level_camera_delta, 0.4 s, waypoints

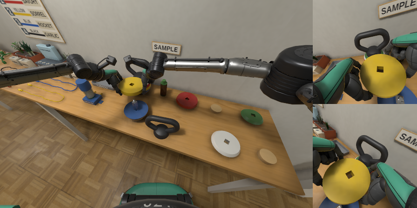R -74 364 442, -33 94 -2, -3 1 100, 42, tips 5 8 124, 13 85 125, 6 45 62, -10 43 56, -22 42 50. L -178 362 433, 34 94 1, 5 -1 -100, 43, tips 12 -7 124, 12 -85 125, 6 -45 63, -10 -43 56, -22 -42 51. Base. Head 0 41. Camera 496, 0 75 66, 100 0 0

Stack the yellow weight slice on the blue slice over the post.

R509500426500502498485t510509501i503492500m500499501r500500500l500500500 L521504428499503496485t510489500i502511500m500500500r500500500l500500500 B500500500
